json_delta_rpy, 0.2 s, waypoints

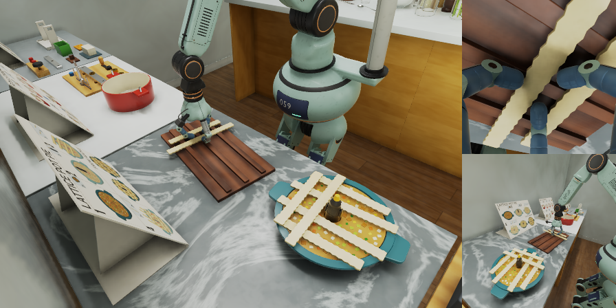R 435 -91 21, -1 0 -100, -15 -99 0, 36, tips 0 -25 133, 23 14 133, -23 13 132. Base. Camera 872 581 597, -49 -59 -64, -73 68 -7

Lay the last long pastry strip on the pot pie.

{"arm": {"position": {"x": 0.2, "y": 0.4, "z": -0.3}, "grip": 0.20, "thumb": {"thumb_x": 0.0, "thumb_y": 2.6, "thumb_z": 0.0}, "index": {"index_x": -4.0, "index_y": -3.0, "index_z": 0.0}, "middle": {"middle_x": 4.0, "middle_y": -2.0, "middle_z": 0.0}}, "base": {"forward": -0.2, "left": -0.2, "turn_left": 0.0}}
